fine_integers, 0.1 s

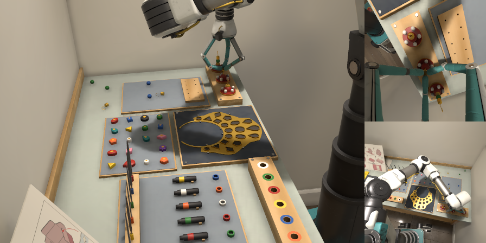R -430 -257 43, 0 0 -100, -89 -46 0, 8, tips 0 -10 167, 9 6 167, -9 5 167. Base. Camera 787 -716 658, -83 21 -53, 27 96 -4
-42998,-25651,4326,26817,-16323,6,823,0,-1013,16663,939,563,16712,-900,533,16688,0,0,0

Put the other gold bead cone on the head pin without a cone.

-42977,-25834,3602,26816,-16322,4,0,0,-55,16098,-546,-246,15715,381,-267,15844,5,1,1
